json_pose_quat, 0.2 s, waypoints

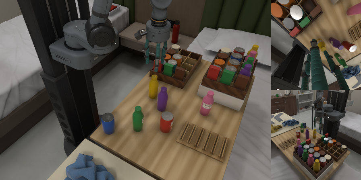R 375 133 971, 0 0 -100, 100 7 0, 65. Base. Camera 719 -603 1562, -38 62 -69, 85 53 0
{"arm": {"position": [0.375, 0.133, 0.971], "rotation": [0.000, -0.683, -0.730, 0.000], "gripper": 0.065}, "base": [0.000, 0.000, 0.000]}

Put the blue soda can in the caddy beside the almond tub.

{"arm": {"position": [0.366, 0.034, 0.971], "rotation": [0.001, -0.804, -0.595, 0.005], "gripper": 0.067}}
